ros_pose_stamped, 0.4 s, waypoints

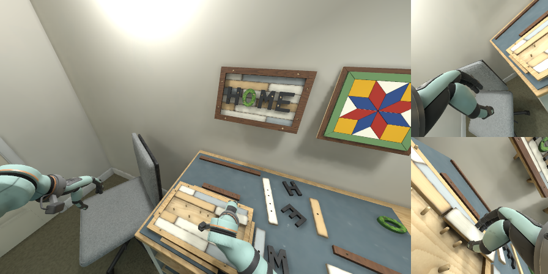R 443 -106 45, 20 -19 -96, 89 -38 26, 30, tips 12 17 104, 18 59 105, 4 60 106. L 410 369 206, 0 0 -100, -98 17 0, 42, tips 13 -12 105, 18 -67 105, 4 -67 105. Base. Head 0 27. Camera 135 2 621, 84 0 -54, 0 -100 0
right_pose: {position: {x: 0.4432, y: -0.1061, z: 0.0452}, orientation: {x: 0.829, y: 0.541, z: 0.031, w: 0.137}}
right_gripper: {position: 0.0295}
right_thumb: {thumb_x: 0.0117, thumb_y: 0.0174, thumb_z: 0.1044}
right_index: {index_x: 0.0177, index_y: 0.0592, index_z: 0.1054}
right_middle: {middle_x: 0.0036, middle_y: 0.0599, middle_z: 0.1055}
left_pose: {position: {x: 0.4105, y: 0.3688, z: 0.2061}, orientation: {x: 0.643, y: -0.766, z: -0.001, w: 0.000}}
left_gripper: {position: 0.0420}
left_thumb: {thumb_x: 0.0127, thumb_y: -0.0119, thumb_z: 0.1045}
left_index: {index_x: 0.0175, index_y: -0.0665, index_z: 0.1049}
left_middle: {middle_x: 0.0036, middle_y: -0.0666, middle_z: 0.1050}
base: {forward: 0.0000, left: 0.0000, turn_left: 0.000}
head: {pan: -0.001, tilt: 0.475}

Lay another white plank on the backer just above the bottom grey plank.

right_pose: {position: {x: 0.4451, y: -0.1011, z: 0.0415}, orientation: {x: 0.829, y: 0.542, z: 0.031, w: 0.136}}
right_gripper: {position: 0.0146}
right_thumb: {thumb_x: 0.0125, thumb_y: 0.0313, thumb_z: 0.1015}
right_index: {index_x: 0.0174, index_y: 0.0511, index_z: 0.1035}
right_middle: {middle_x: 0.0037, middle_y: 0.0559, middle_z: 0.1042}
left_pose: {position: {x: 0.4105, y: 0.3688, z: 0.2060}, orientation: {x: 0.643, y: -0.766, z: -0.002, w: 0.000}}
left_gripper: {position: 0.0421}
left_thumb: {thumb_x: 0.0126, thumb_y: -0.0121, thumb_z: 0.1045}
left_index: {index_x: 0.0175, index_y: -0.0666, index_z: 0.1048}
left_middle: {middle_x: 0.0036, middle_y: -0.0664, middle_z: 0.1050}
base: {forward: 0.0000, left: -0.0001, turn_left: -0.001}
head: {pan: -0.001, tilt: 0.476}
